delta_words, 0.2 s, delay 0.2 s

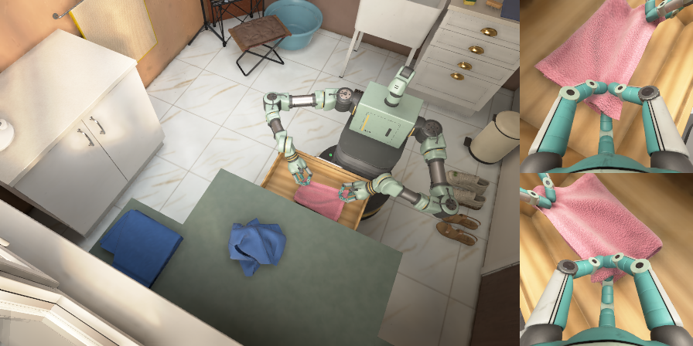R 236 1436 756, 47 74 -48, -84 55 3, 1, tips 0 -9 145, 6 -3 141, -8 7 145. L 407 1436 688, -66 74 12, -49 -55 68, 4, tips 0 11 143, 8 -2 143, -8 -5 143. Base. Camera 2183, 0 87 49, 100 0 0

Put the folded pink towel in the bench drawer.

R right 8 down 20 away 11 tipnear 3 tipleft 2 open 24t500524484i475491480m530480472 L right 10 down 20 away 13 tipnear 3 tipleft 2 open 17t500479487i472513476m528517476 B500500500
